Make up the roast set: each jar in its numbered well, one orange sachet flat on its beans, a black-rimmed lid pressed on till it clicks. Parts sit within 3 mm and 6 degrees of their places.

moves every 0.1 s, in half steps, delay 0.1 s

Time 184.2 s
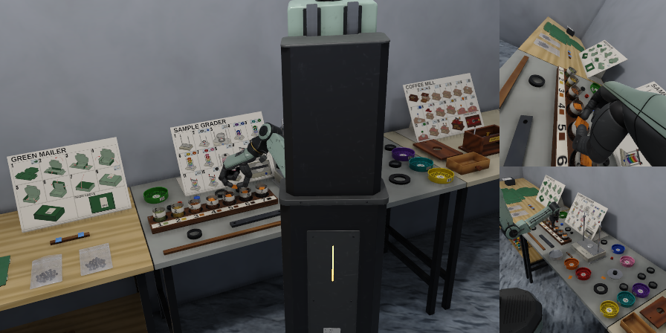C524 R466698664488599502401488511004t522537629i524569631m508553586r486549577e538664586

R400516488498458503500
R400518488500458504500
R404520488500460504500
R410522489499464502500
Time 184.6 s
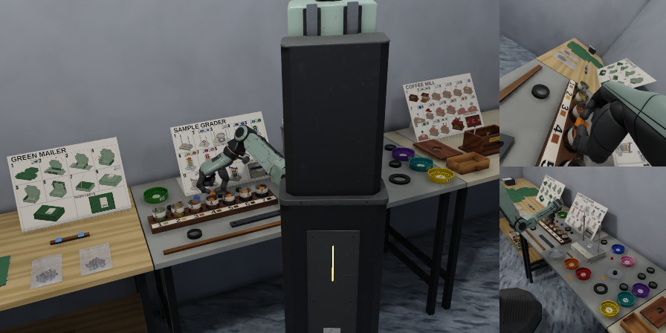C524 R444702661487599497403487480004t522537629i524569631m508553586r486549577e526659599

R425520492499470502500
R446516493501478503500
R467510496501486503500
R487504499
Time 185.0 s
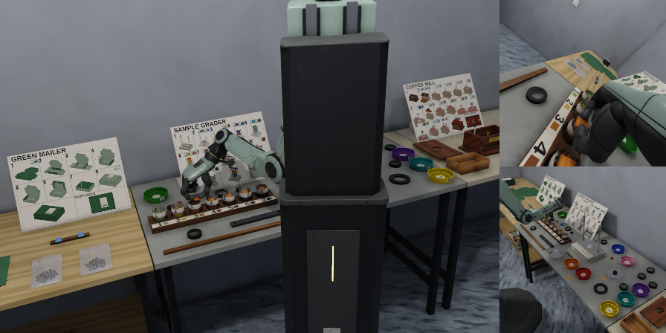C524 R430706659487599494409486461004t522537629i524569631m508553586r486549577e515651610

hold
hold
R499500502
R498500503
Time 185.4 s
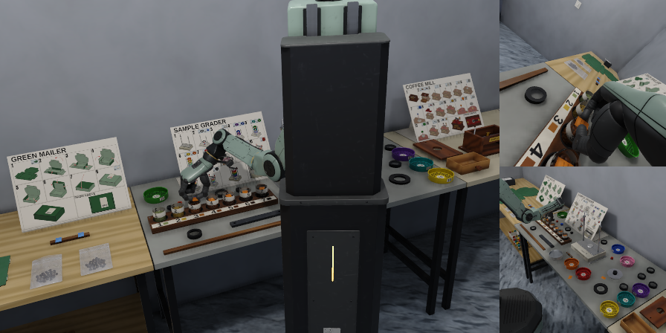C524 R429706659487599494410485459004t522537629i524569631m508553586r486549577e513650611

hold
hold
hold
Ri500500499m500500501r500500501
Rt500499500i500504500m500500502r500499502
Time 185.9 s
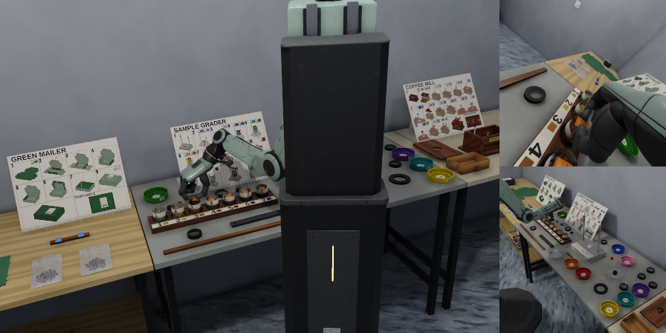C524 R429706660487599494410485459004t522537629i524569631m508553586r486549577e513650611

Rt500496500i499509500m500500503r500499502
Rt500495500i499510500r500500502
Rr500500501
hold
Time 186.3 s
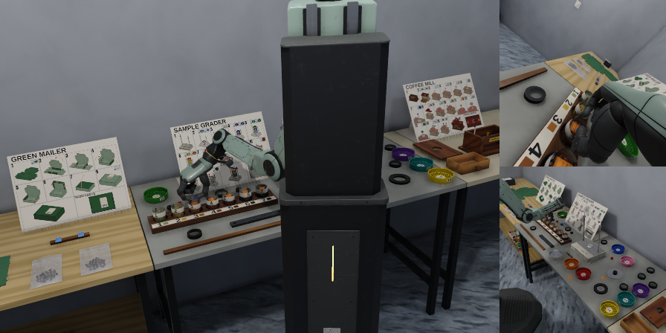C524 R429706660487599494410485459013t522534629i523579631m508552589r486548579e513650611

hold
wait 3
R500496500
R500490500
R495482504
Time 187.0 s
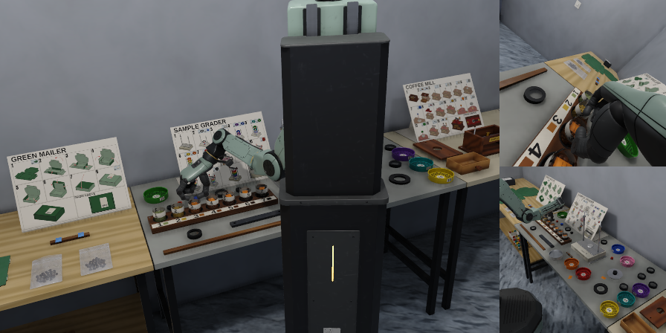C524 R429705660487599494410485459014t522533629i523580631m508552589r486548580e513650611

R488474512
R481472516
R477478519
R481486516
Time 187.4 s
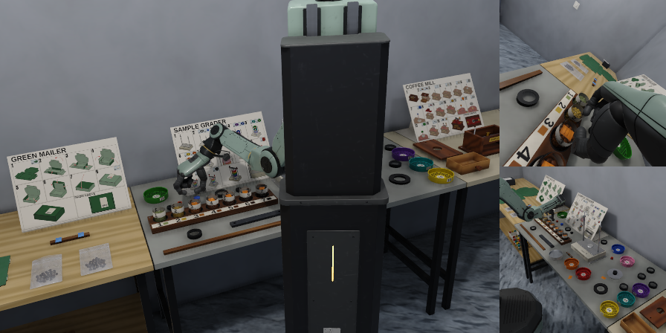C524 R425700662487599494410485459014t522533629i523580631m508552589r486548580e511648614

R490494508
hold
hold
R521496501500508500500t500498500i500501500
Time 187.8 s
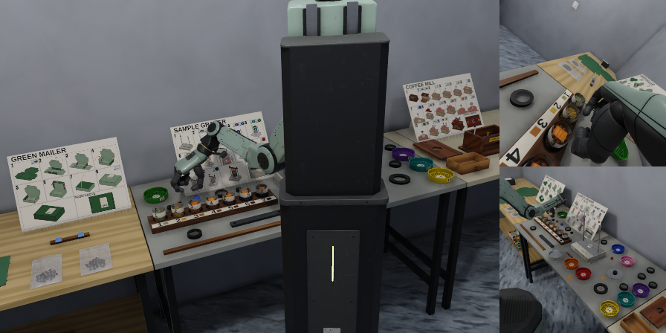C524 R424699664487599494410485459014t522533629i523580631m508552589r486548580e508646616

R544492501500518500500t500497500i500502500
R569492503500528500500
R585490503500534500500
R592490503499536497500
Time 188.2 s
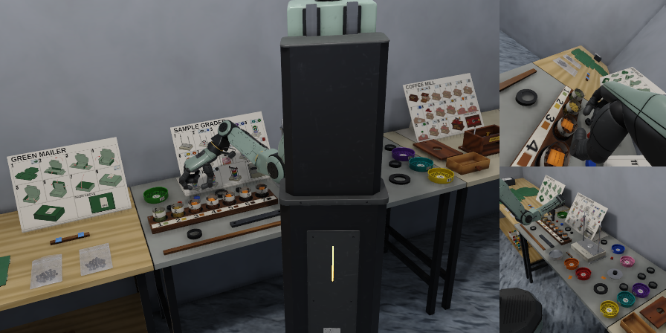C524 R435697665486599497404485475018t522530629i523582631m508552589r486548580e516652610

R594492504499536497500
R592492503499538497500
R594492504499538497500
R594492504499536497500
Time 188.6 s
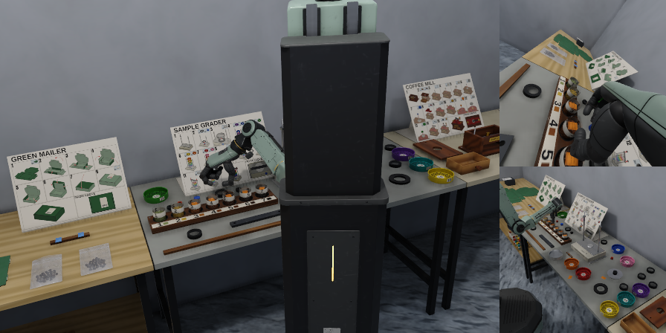C524 R455695666486599500401486503018t522530629i523582631m508552589r486548580e530660596

R591494504499538497500
R589496503499538497500
R589496503499538497500
R589494503499538497500
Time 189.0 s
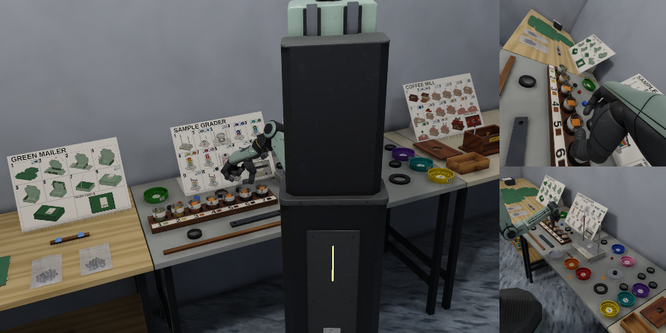C524 R478693667488599504407487535018t522530629i523582631m508552589r486548580e541665580

R588494502499536497500
R586498501500536496500
R585498503499538494500
R583498502498538496500
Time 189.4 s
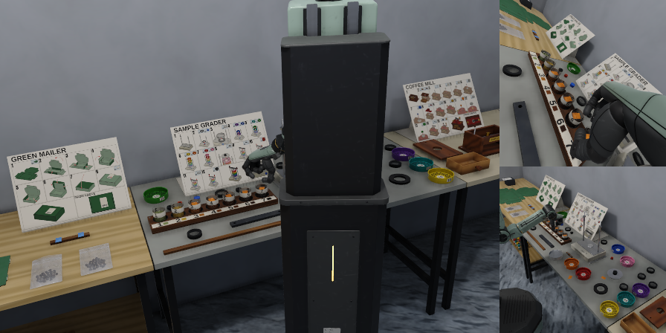C524 R495692667490599507418488557018t522530629i523582631m508552589r486548580e544665571

R582498501499538497500
R582500501499538497500
R582502501499538497500
R579502502499538497500
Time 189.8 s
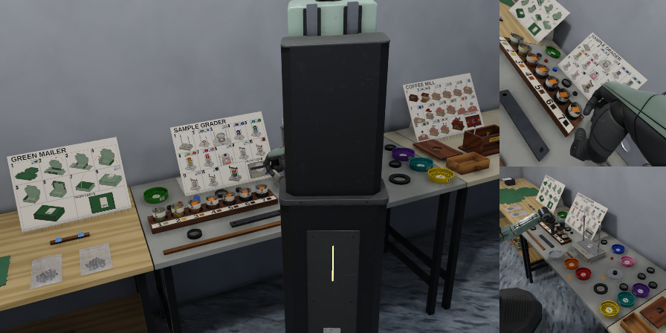C524 R516692667493599508441490580018t522530629i523582631m508552589r486548580e545665560

R579502502498538496500
R580504500498538496500
R580506500499538497500
R580506500498538499500
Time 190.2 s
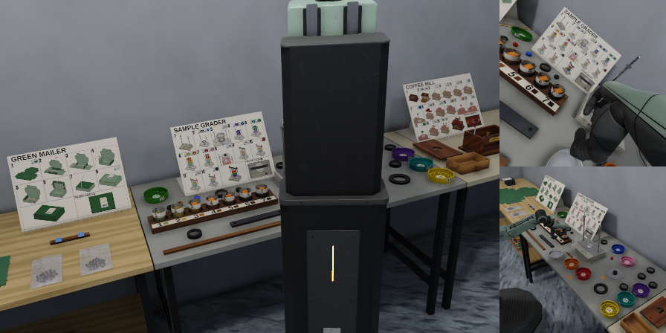C524 R532692667496600508463491592018t522530629i523582631m508552589r486548580e544665556

R580506500497538498500
R579508502498538496500
R580510500498538496500
R580510500497538498500
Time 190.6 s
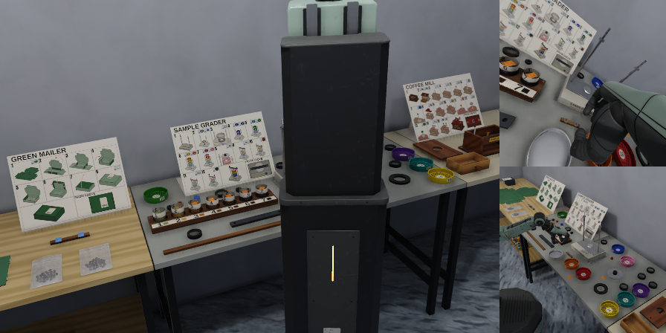C524 R551694667499600507494493600018t522530629i523582631m508552589r486548580e542664553

R582510501498540499500
R583512499499540497500
R583514499497538498500
R583516499497538498500
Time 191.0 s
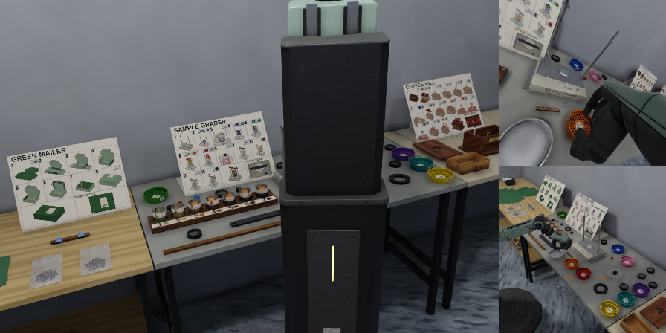C524 R567696667500600506520494598018t522530629i523582631m508552589r486548580e541664554

R584516500497538498500
R584520500497538498500
R584520500498538499500
R583522499498538499500
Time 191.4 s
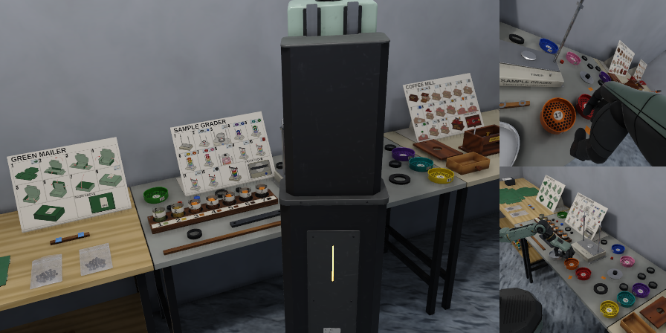C524 R588700666501600503551497586018t522530629i523582631m508552589r486548580e541665560

R581526498498538499500
R574526498499534497500
R564524499499530497500
R548520502499524497500
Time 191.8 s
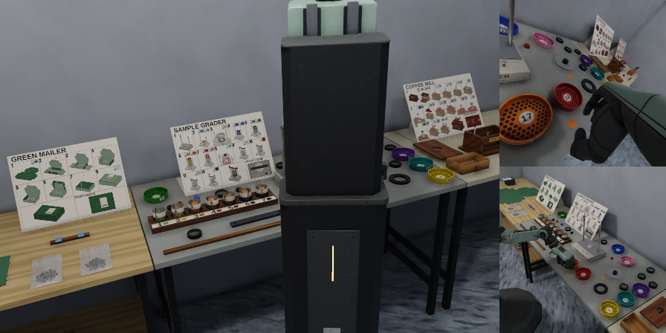C524 R602705666501600503569497572018t522530629i523582631m508552589r486548580e543665565

R532516501499516497500
R516508501499508497500
hold
hold
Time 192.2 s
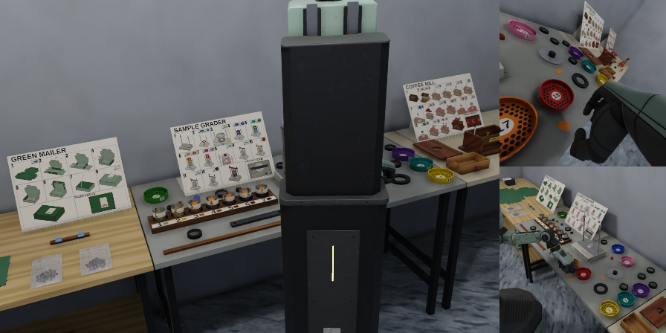C524 R609708666502600502576497565018t522530629i523582631m508552589r486548580e545665568

R500500500500508500500t500499500i499502500
R500498500500518500500t500496500i499504500
R499496502500524500500
R499496502500530500500t500498500
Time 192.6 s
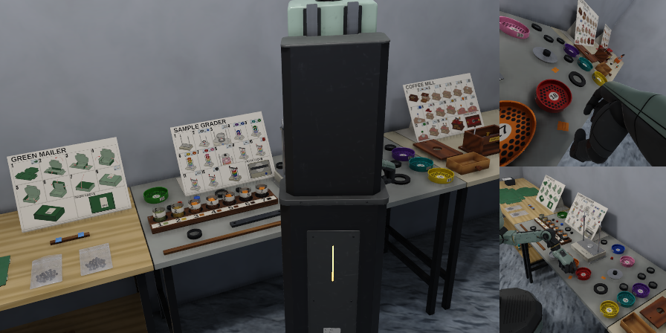C524 R608708666502600502582497558022t522528629i522585631m508552589r486548580e545665568

R497496501500534500500
R499498502498534499500
R499498502498534499500
R499498502500536500500
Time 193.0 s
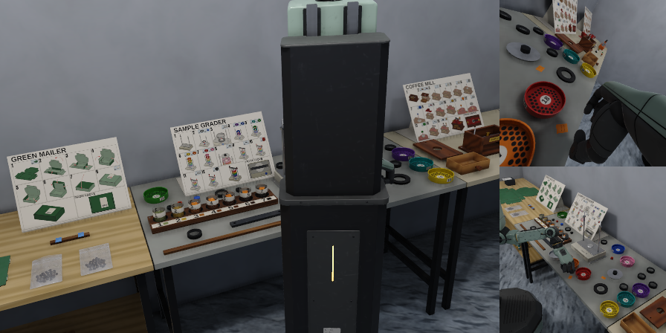C524 R608707666503600501594496535023t522527629i522586631m508552589r486548580e547665572

R499500502500534500500
R499500502499534502500
R499498502499534502500
R499500502498534499500
